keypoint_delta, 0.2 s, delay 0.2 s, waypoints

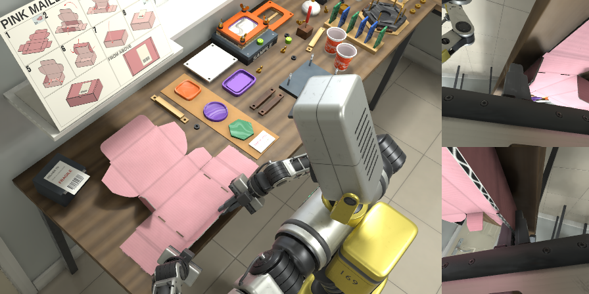R 107 1264 698, -68 70 -21, 67 49 -56, 3. L 5 1273 541, 21 80 57, -83 -17 54, 0. Base. Camera 1303, 6 80 59, 100 -8 0

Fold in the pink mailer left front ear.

R500500500503502496497498501 L455469544510503493510501491 B500500500
